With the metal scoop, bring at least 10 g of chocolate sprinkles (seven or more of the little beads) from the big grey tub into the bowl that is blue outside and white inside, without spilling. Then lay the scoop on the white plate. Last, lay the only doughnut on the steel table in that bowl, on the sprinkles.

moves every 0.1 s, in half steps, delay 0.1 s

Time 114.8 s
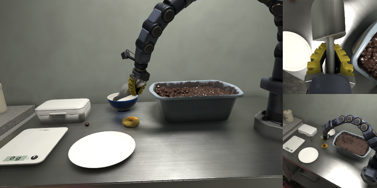C516 R490546414477593530584502555000e536466407

R483520405497498516500
R482526409495498517500e486514426
R478530408495498517500e486520423
R476532409495500517500
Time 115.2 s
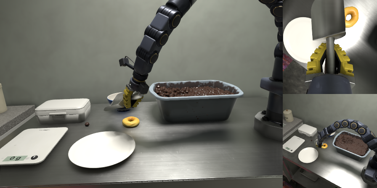C516 R486551393467590527582514555000e534468391

R475534405494500519500
R475536408494500519500
R478534413495498517500
R482530425498498514500
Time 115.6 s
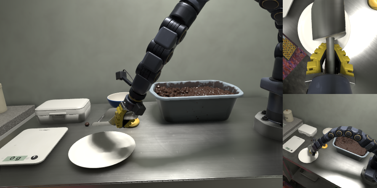C516 R481559373455586523579527555000e532476374

R484518446498500511500
R490512467499500507500
R495506485499500504500
hold
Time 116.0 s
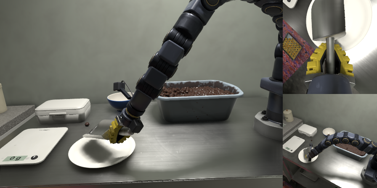C516 R478563362449583521577533555000e532482363

hold
hold
hold
R500504500
R497510500
